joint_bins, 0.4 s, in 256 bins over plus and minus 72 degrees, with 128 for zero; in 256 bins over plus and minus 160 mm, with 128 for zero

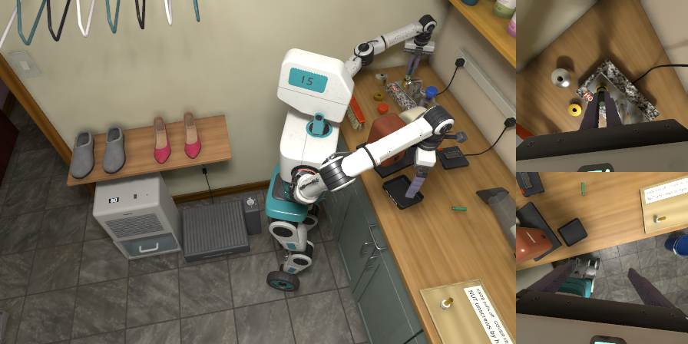R joints 163 23 -134 71 -30 110 -148, 387 -210 347, 0 0 -100, 0 -100 0, 128. L joints 123 56 -115 34 -83 107 -120, 462 628 134, 0 0 -100, 100 -9 0, 13. Torso joints 389. Base. Camera 104 -977 1310, -17 57 -80, 97 23 -5

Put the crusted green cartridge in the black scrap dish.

128 128 128 128 128 128 128 255 130 126 128 125 127 130 127 1 128 128 128 128
